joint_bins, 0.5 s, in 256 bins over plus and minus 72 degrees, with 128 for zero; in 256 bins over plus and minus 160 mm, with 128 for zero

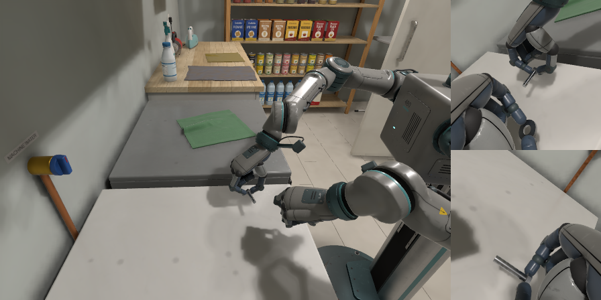R joints 103 -11 75 57 -74 -56 64, 574 266 31, -9 18 -98, 88 48 0, 0, tips 18 35 104, 19 60 105, 7 32 70, -8 29 64, -17 31 57. L joints 142 108 53 121 -66 -77 27, 464 345 58, 4 -21 -98, -97 24 -9, 1, tips 18 -32 104, 18 -63 105, 7 -32 69, -8 -29 64, -17 -31 56. Torso joints 691. Camera 557 735 488, 14 -82 -56, -98 -18 1

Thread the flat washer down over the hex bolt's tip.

114 141 152 126 146 137 107 2 128 128 128 128 128 128 128 128 128 128 128 128 128 128 128 136 123 128 114 139 154 142 0 127 130 129 128 126 129 128 128 131 127 128 130 128 128 129 128
